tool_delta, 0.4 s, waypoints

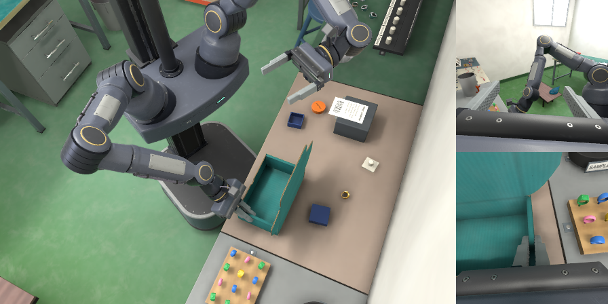R -51 1118 421, 60 74 -30, -45 0 -89, 9. L 47 749 620, -87 10 -48, -48 8 88, 110. Base. Camera 1179, -9 86 50, 99 10 0

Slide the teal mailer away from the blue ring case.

R502500498499501500517 L471486489511491493460 B500500500
